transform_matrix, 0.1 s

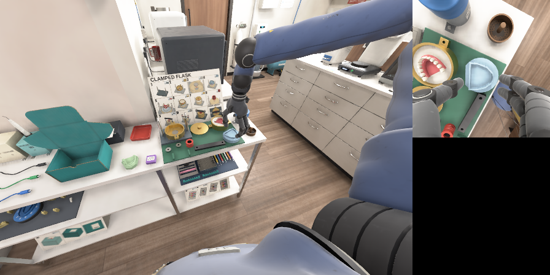R 622 -316 77, 0 1 -100, -92 -39 -1, 74, tips 0 -49 176, 15 47 178, -15 47 178. Camera 133 -31 559, 68 -19 -71, -28 -96 0
matrix: 0.386 -0.923 0.002 0.622 -0.922 -0.386 0.012 -0.316 -0.010 -0.006 -1.000 0.077; gripper: 0.074; thumb: 0.000 -0.049 0.176; index: 0.015 0.047 0.178; middle: -0.015 0.047 0.178

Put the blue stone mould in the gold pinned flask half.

matrix: 0.382 -0.924 0.005 0.623 -0.924 -0.382 0.002 -0.320 0.000 -0.005 -1.000 0.073
